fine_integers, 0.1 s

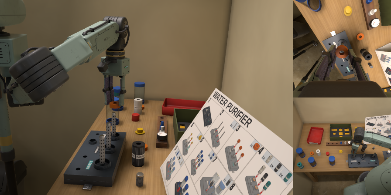R 522 -29 174, 1 0 -100, 78 -63 0, 36. Base. Camera 437 -935 459, 20 94 -29, 98 -20 4
52231,-2851,17405,-28357,-13487,-106,3616,0,0,0

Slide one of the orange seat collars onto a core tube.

51528,-3760,17068,-28456,-13406,-46,6,3,0,0
